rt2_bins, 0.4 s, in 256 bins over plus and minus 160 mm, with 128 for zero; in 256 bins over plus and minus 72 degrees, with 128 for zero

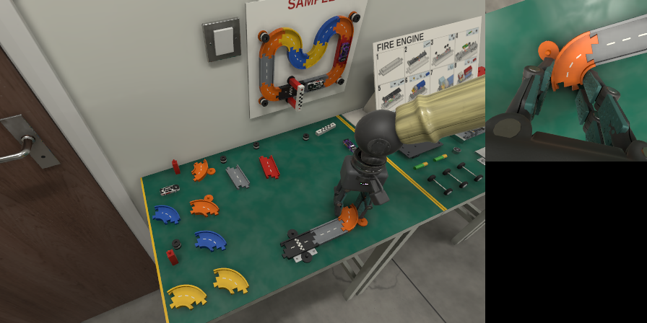R 585 -174 23, -1 1 -100, 34 94 0, 41. Base. Camera 260 127 583, 69 -9 -72, -18 -98 -5

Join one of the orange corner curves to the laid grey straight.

0 128 128 127 128 128 128 126 128 128 128
